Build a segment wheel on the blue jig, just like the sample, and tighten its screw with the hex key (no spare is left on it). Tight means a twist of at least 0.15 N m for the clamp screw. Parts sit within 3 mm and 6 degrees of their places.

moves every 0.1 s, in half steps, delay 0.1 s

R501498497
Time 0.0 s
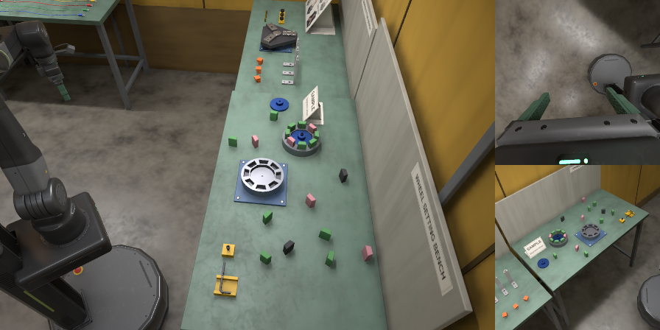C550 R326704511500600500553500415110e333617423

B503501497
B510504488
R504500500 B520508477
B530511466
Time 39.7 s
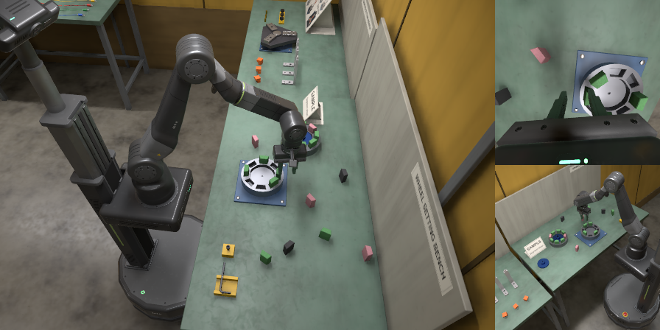C550 R541746442500600500401500488040e468629448

R574528433500452500500
R562526445499456498500
R542522462499470498500
R523518478499486498500
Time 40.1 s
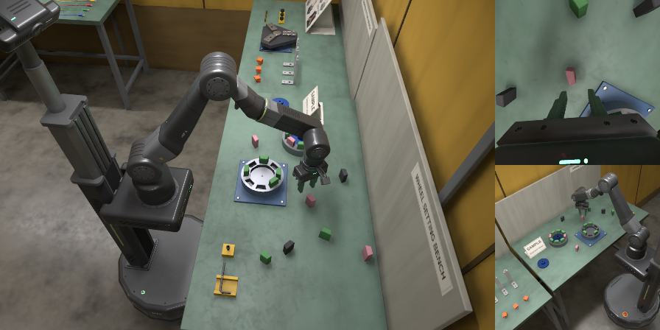C550 R557751428500600501412500453040e483639442

R509510491
hold
hold
hold
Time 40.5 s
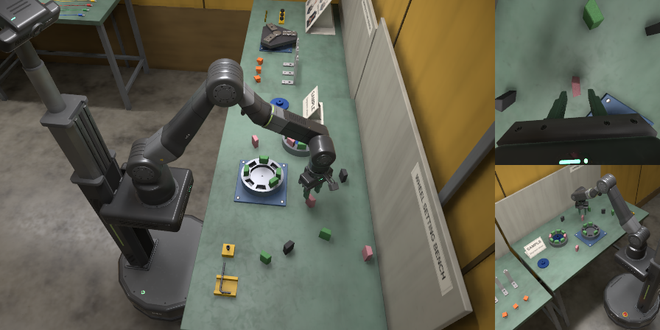C550 R560754425500600500415500447040e486642441

hold
R500510500
R500522500
R501534502498500501500
R501540502
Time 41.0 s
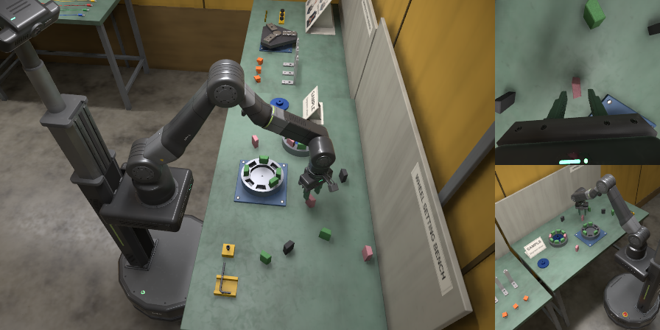C550 R561756425500600500415500448040e487643441

R500536500500500500500
R497526499
R497514499
hold
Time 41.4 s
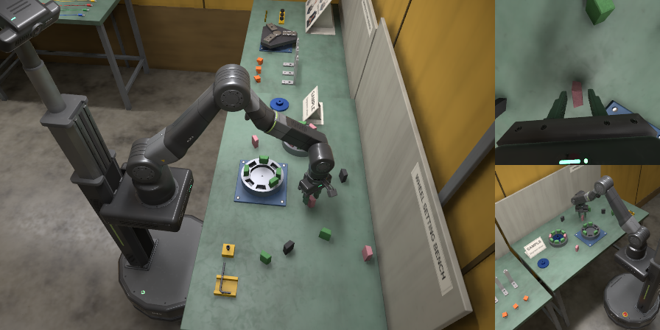C550 R561764426500600500415500448040e491646441

hold
R498498501500500500460
hold
hold
R497498499
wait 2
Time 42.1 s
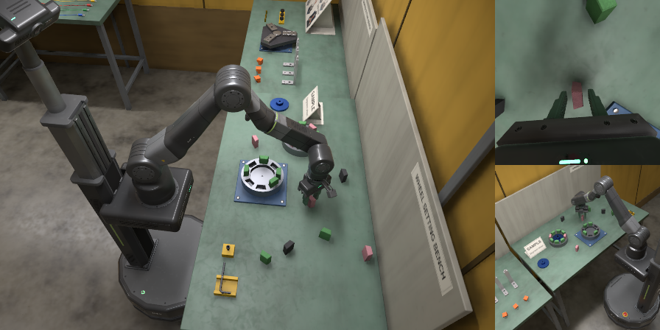C550 R561765426500600500415500448040e491647441

hold
hold
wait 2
R498480501
R495458504500498500500
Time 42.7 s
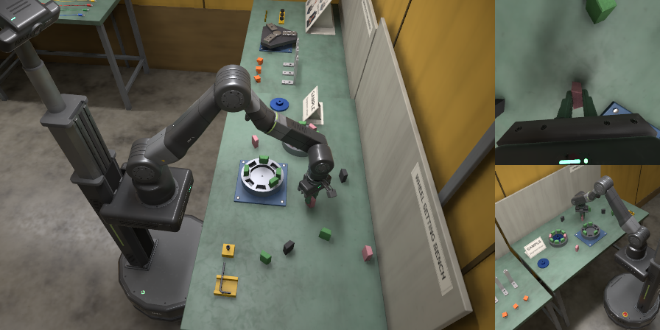C550 R561765426500600500415499448017e491647441

R485428514500496500500
R470408530500494500500
R448408554500494500500
R430426576500494500500
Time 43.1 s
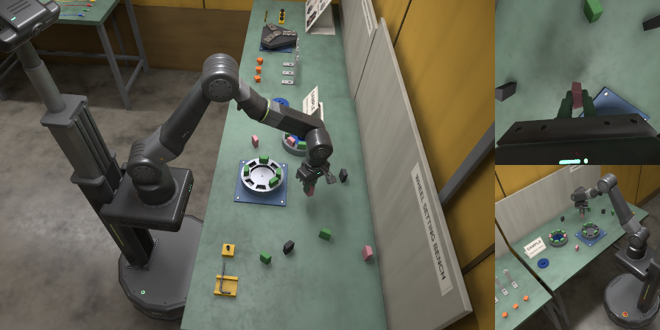C550 R557748430500600500417500445017e483639443

R417450589500492500500
R412470594501492502500
R414484593501494502500
R421494585503494501500
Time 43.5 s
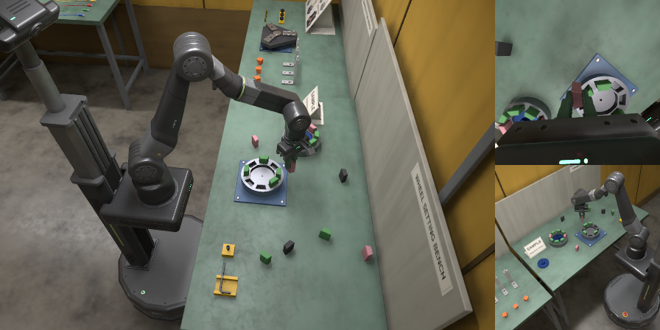C550 R539739450500600499420500440017e465627450

R445508560503494501500
R467516534
R486514513
R496504502500500500500
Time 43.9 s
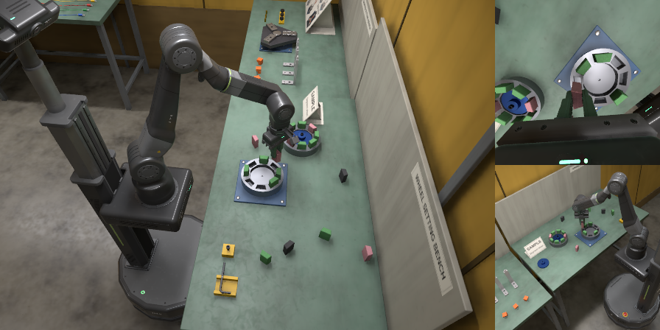C550 R529741462500600500422500438017e457624454

hold
hold
R497518499
R496536497
R496542497
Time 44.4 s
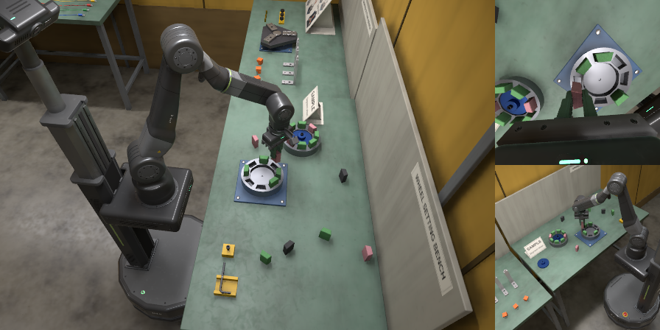C550 R529743462500600500422500438017e458624455

R497538499501500497500
R497532499
R497526499
R497524499
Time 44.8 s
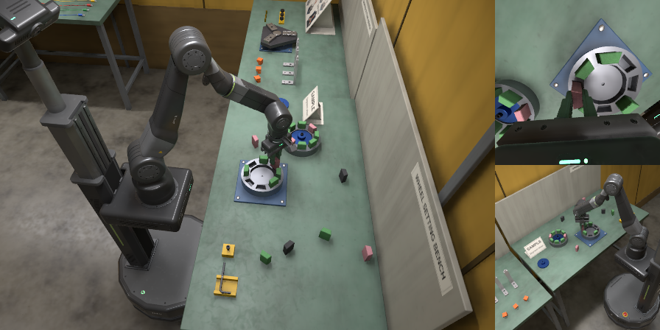C550 R529751461501600500422501438017e463627456

R499520498
R497512499
hold
hold
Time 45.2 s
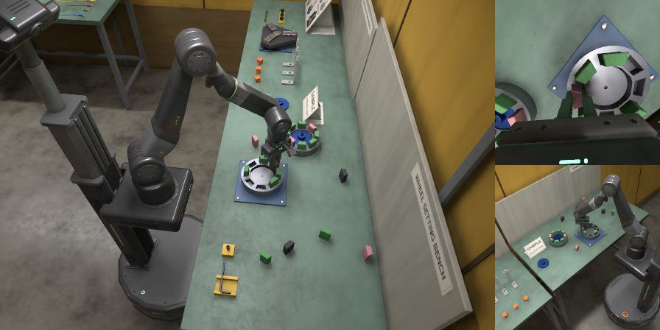C550 R529756461501600500422501438017e466629457

hold
R497500499500500500523
hold
hold
hold
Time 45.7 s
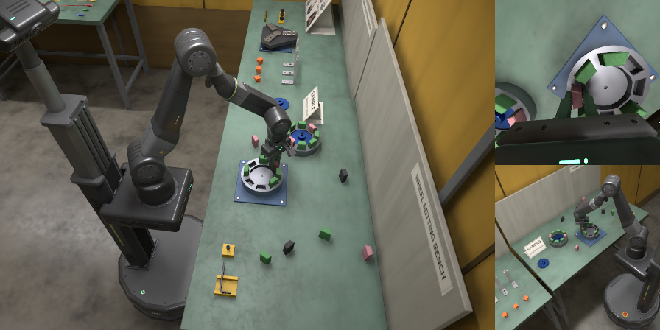C550 R528756461501600500422501438032e466629457

hold
hold
R499490498
R500476500
R494458510500502500500
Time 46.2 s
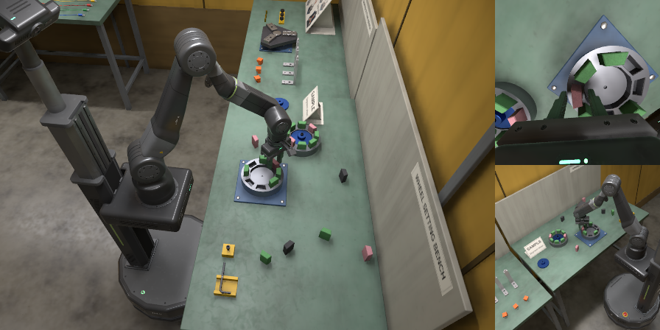C550 R529755461501600500422500438040e465629457

R484444528500506500500
R472452556500512500500
R460480586500522500500
R453508605500526500500
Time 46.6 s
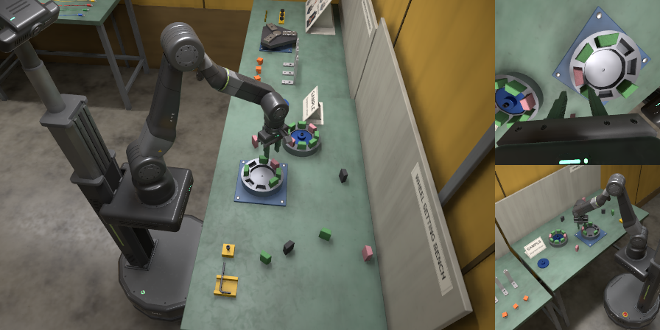C550 R524745470501600500417500444040e457625458

R450520609500524500500
R452524603501522502500
R455526595503520501500
R464526573502516499500
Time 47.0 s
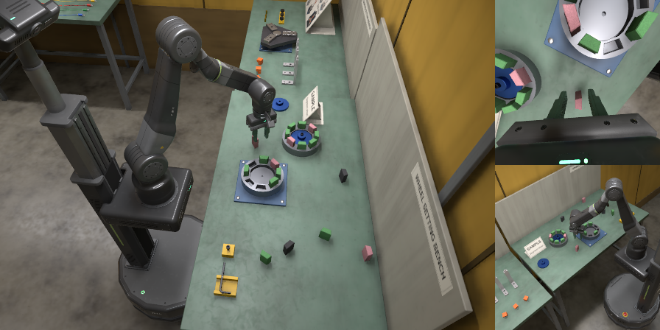C550 R515750493500600499409500459040e454625468

R475522545
R488516521502504499500
R495508507
R498500501501500502500
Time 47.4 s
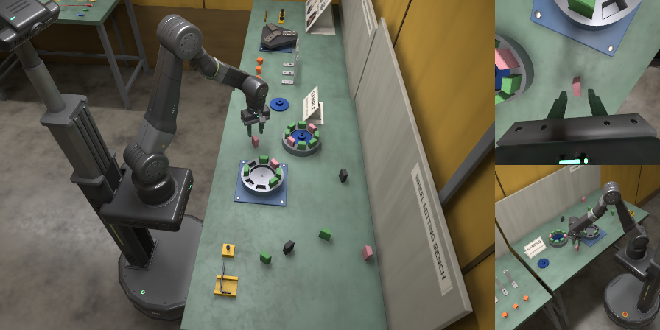C550 R510754503501600500406501465040e453627474

hold
hold
R501510497
R501522497
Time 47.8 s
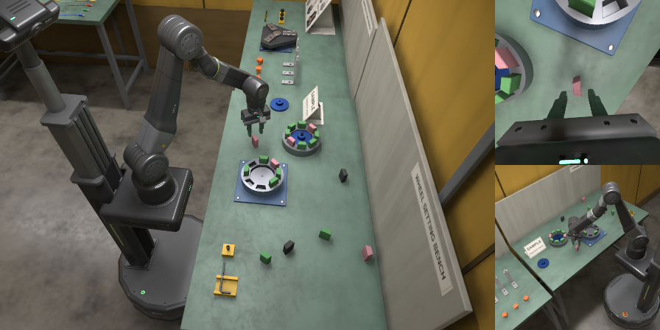C550 R510754503500600500406500465040e454628475

R501534497
R499540498
R499536498
R499526498
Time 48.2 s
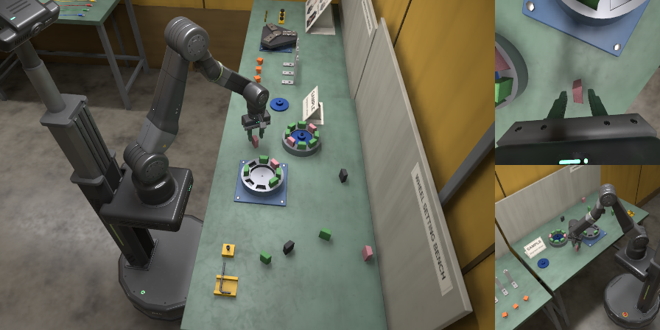C550 R511762503500600500406500465040e457631478

R499514498502498499500
hold
hold
R499498498500500500460
hold
